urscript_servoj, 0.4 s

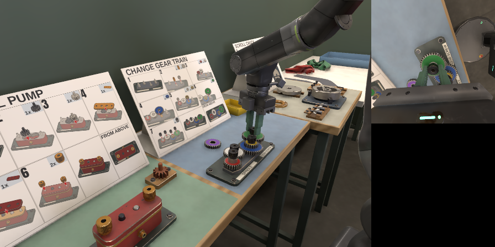R joints 8 26 91 0 62 -88, 487 -130 73, 0 0 -100, -98 17 0, 25. Torso joints 377. Camera 57 524 442, 69 -59 -42, -65 -76 -1
servoj([0.1471, 0.4503, 1.5966, -0.0026, 1.0894, -1.5426])
rq_move(196)
set_torso([0.377])

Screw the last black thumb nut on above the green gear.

servoj([0.1484, 0.4535, 1.5948, -0.0048, 1.0924, -0.5757])
rq_move(255)
